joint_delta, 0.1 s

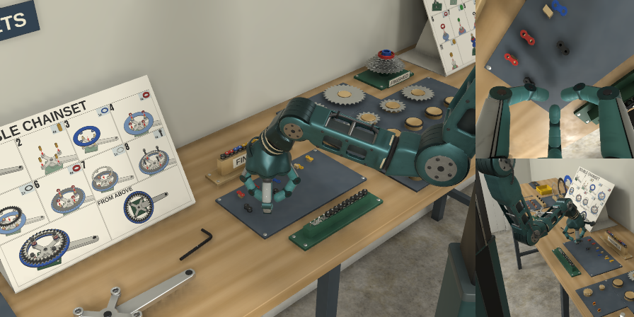R joints -74 12 91 -11 -65 -163, 217 412 30, 0 -1 -100, -53 -85 1, 22, tips 0 -19 137, 17 10 137, -17 10 136. Torso joints 795. Base. Camera -808 364 843, 82 9 -56, 9 -100 -3

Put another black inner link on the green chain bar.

R505565385533563453501t500501500i500500500m500500500 B500500500
